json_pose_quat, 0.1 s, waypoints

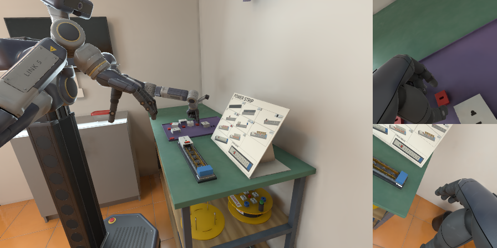R 321 -260 313, 0 0 -100, 98 17 0, 96, tips 15 -12 123, 21 106 124, 4 106 125, -13 107 122, -28 104 102. L 541 492 40, 20 5 -98, 26 -96 0, 22, tips 15 -21 124, 15 -72 125, 6 -44 74, -10 -40 66, -22 -39 60. Base. Camera 484 -765 454, -2 95 -33, 100 0 -6
{"right": {"position": [0.321, -0.260, 0.313], "rotation": [0.000, -0.643, -0.766, -0.001], "gripper": 0.096, "thumb": [0.015, -0.012, 0.123], "index": [0.021, 0.106, 0.124], "middle": [0.004, 0.106, 0.125], "ring": [-0.013, 0.107, 0.122], "little": [-0.028, 0.104, 0.102]}, "left": {"position": [0.541, 0.492, 0.040], "rotation": [0.013, -0.986, -0.132, -0.103], "gripper": 0.022, "thumb": [0.015, -0.021, 0.124], "index": [0.015, -0.072, 0.125], "middle": [0.006, -0.044, 0.074], "ring": [-0.010, -0.040, 0.066], "little": [-0.022, -0.039, 0.060]}, "base": [0.000, 0.000, 0.000]}

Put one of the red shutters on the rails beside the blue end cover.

{"right": {"position": [0.322, -0.261, 0.313], "rotation": [0.000, -0.646, -0.763, -0.001]}, "left": {"position": [0.540, 0.493, 0.025], "rotation": [0.013, -0.986, -0.127, -0.103], "gripper": 0.021, "thumb": [0.015, -0.021, 0.125], "middle": [0.006, -0.043, 0.074], "little": [-0.021, -0.039, 0.060]}}
